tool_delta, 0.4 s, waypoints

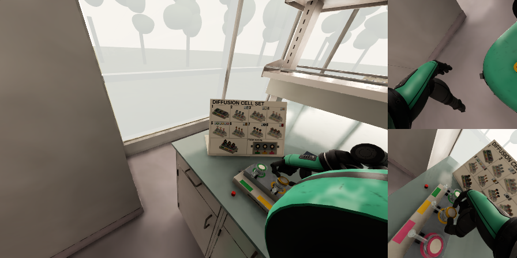R 341 391 289, -9 100 -4, -63 -2 78, 17, tips 17 24 107, 17 68 108, 6 45 64, -10 42 58, -22 41 52. L -312 925 -182, -7 98 -20, 47 -14 -87, 96, tips 15 12 123, 21 -106 124, 4 -106 125, -13 -107 122, -28 -104 102. Base. Head -32 28. Camera 1344, 3 54 84, 100 -5 0

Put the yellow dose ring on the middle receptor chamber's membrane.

R500500500500500500502t500499500i500502500m500500500r500500501l500500500 L500500500 B500500500
